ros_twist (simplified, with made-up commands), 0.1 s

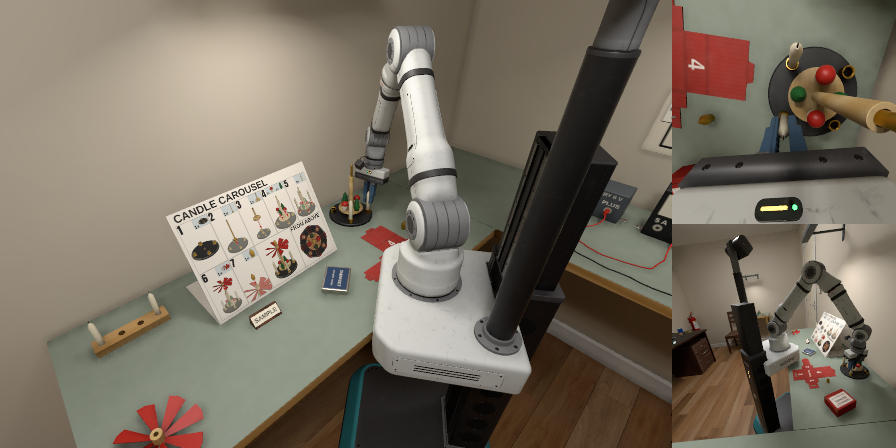R 245 -434 69, 7 17 -98, 92 -40 0, 12. Base. Camera 156 649 725, 15 -80 -58, -98 -18 -1

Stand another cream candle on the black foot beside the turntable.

twist: {linear: {x: 0.000, y: 0.000, z: 0.000}, angular: {x: 0.00, y: 0.00, z: 0.00}}
gripper: {position: 0.029}
cmd_vel: {linear: {x: 0.000, y: 0.000}, angular: {z: 0.00}}
